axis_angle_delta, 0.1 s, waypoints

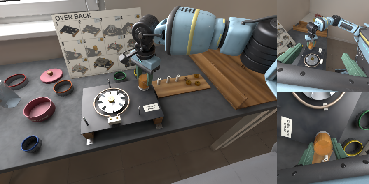R 590 -145 897, 0 0 -100, 87 49 0, 47. L 498 209 1220, 0 -95 -33, -100 0 0, 110. Base. Head -14 49. Camera 198 -19 1285, 64 -16 -75, -25 -97 0

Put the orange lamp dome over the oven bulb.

right position: 0.0 0.0 -0.5; rotation: 0.96 -0.22 -0.16 0.5; gripper: 4.3
left position: 0.0 -0.1 -0.1; rotation: -0.07 -0.05 -1.00 0.6
base: 0.0 0.0 0.0
head: -0.3 -0.2
